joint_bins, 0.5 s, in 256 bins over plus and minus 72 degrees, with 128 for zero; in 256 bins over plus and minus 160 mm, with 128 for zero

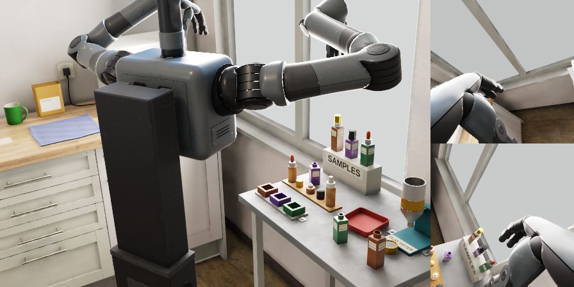R joints 63 87 -45 126 76 -74 52, 562 -226 474, 0 0 -100, 99 11 0, 72, tips 17 2 124, 28 90 125, 6 91 125, -13 40 67. L joints 42 85 -1 129 85 -97 51, 487 275 566, 0 0 -100, -100 0 0, 96, tips 17 13 122, 29 -106 123, 6 -107 125, -18 -107 121. Torso joints 838. Camera -948 -857 898, 74 55 -38, 58 -82 -6

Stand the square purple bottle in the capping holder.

117 109 111 118 107 151 114 141 128 135 128 128 126 128 128 125 128 128 128 129 128 128 128 128 128 128 128 255 128 128 128 128 128 128 128 128 128 128 128 128 128
